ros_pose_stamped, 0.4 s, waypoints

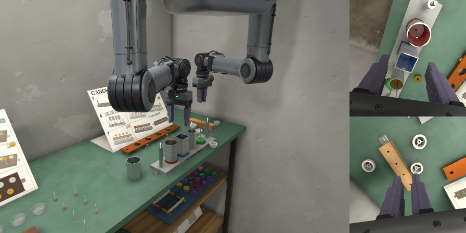R 362 -296 171, 0 0 -100, 9 100 0, 16. L 177 0 181, 0 0 -100, 91 43 0, 60. Base. Camera -498 524 521, 75 -56 -35, -60 -80 0
right_pose: {position: {x: 0.3622, y: -0.2963, z: 0.1715}, orientation: {x: 0.047, y: 0.999, z: -0.002, w: 0.002}}
right_gripper: {position: 0.0164}
left_pose: {position: {x: 0.1772, y: 0.0000, z: 0.1813}, orientation: {x: -0.536, y: -0.844, z: 0.001, w: 0.001}}
left_gripper: {position: 0.0601}
base: {forward: 0.0000, left: 0.0000, turn_left: 0.000}

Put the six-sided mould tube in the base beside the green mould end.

right_pose: {position: {x: 0.3621, y: -0.2967, z: 0.1715}, orientation: {x: 0.048, y: 0.999, z: -0.001, w: 0.002}}
left_pose: {position: {x: 0.1771, y: -0.0007, z: 0.1814}, orientation: {x: -0.536, y: -0.844, z: 0.000, w: 0.001}}
base: {forward: -0.0037, left: -0.0381, turn_left: -0.105}
